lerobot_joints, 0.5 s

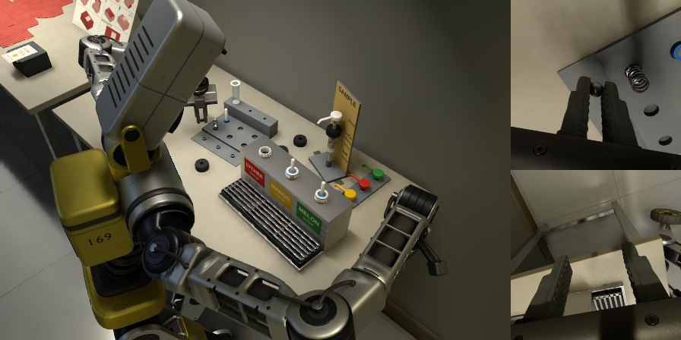R joints 124 60 -121 96 -74 88 -76, 449 -340 244, 0 0 -100, -96 -29 0, 50. L joints 99 96 -118 107 84 -72 -93, 311 483 69, 0 0 -100, 97 -26 0, 13. Torso joints 403. Base. Camera -2 -694 1062, 28 64 -72, 92 -40 0
{"right_j1.pos": 123.7, "right_j2.pos": 59.8, "right_j3.pos": -121.1, "right_j4.pos": 95.6, "right_j5.pos": -74.1, "right_j6.pos": 87.5, "right_j7.pos": -76.2, "right_grip.pos": 45, "left_j1.pos": 99.3, "left_j2.pos": 96.0, "left_j3.pos": -117.7, "left_j4.pos": 106.6, "left_j5.pos": 83.8, "left_j6.pos": -72.4, "left_j7.pos": -93.3, "left_grip.pos": 11, "t1.pos": 403.3, "forward.pos": 0.0, "left.pos": 0.0, "turn_left.pos": 0.0}

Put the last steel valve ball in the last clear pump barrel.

{"right_j1.pos": 123.7, "right_j2.pos": 59.8, "right_j3.pos": -121.1, "right_j4.pos": 95.6, "right_j5.pos": -74.1, "right_j6.pos": 87.5, "right_j7.pos": -76.2, "right_grip.pos": 45, "left_j1.pos": 103.7, "left_j2.pos": 83.5, "left_j3.pos": -108.5, "left_j4.pos": 89.5, "left_j5.pos": 91.9, "left_j6.pos": -84.8, "left_j7.pos": -104.4, "left_grip.pos": 9, "t1.pos": 403.3, "forward.pos": -0.1, "left.pos": 0.0, "turn_left.pos": 0.0}
